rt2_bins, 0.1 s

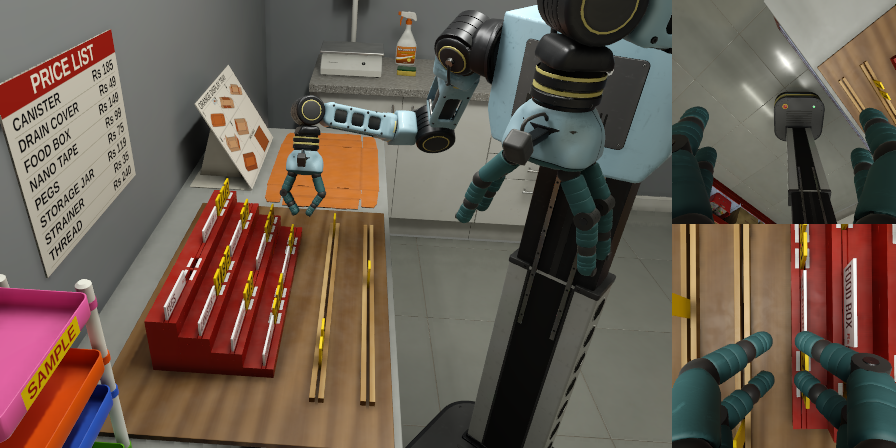R 273 -476 162, 31 25 -92, 64 -77 1, 16, tips 19 -16 131, 19 16 131, -19 16 131, -19 -16 131. L 538 133 492, 0 0 -100, 0 -100 0, 112, tips 19 66 131, 19 -66 131, -19 -66 131, -19 66 131. Base. Camera 1027 304 774, -64 -57 -51, -68 73 4

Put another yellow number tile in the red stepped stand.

0 109 125 123 128 128 128 217 128 128 128 128 128 128 128 128 128 128 128 128 128 128 128 128 128 128 0 128 128 128 128 128 128 128 128 128 128 128 128 128 128 128
